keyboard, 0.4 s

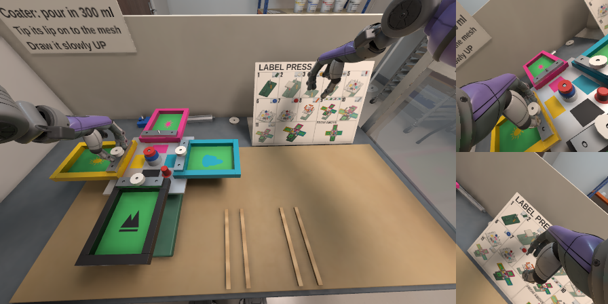R 281 236 454, 0 100 0, -29 0 96, 39, tips 15 20 124, 24 73 125, 6 74 125, -10 40 66. L -304 312 269, 0 100 -1, -5 -1 -100, 31, tips 15 -24 125, 24 -70 126, 6 -70 126, -10 -40 66. Base. Head -3 50. Camera 465, 0 76 65, 100 0 0

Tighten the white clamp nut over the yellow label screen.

L> q46 x1
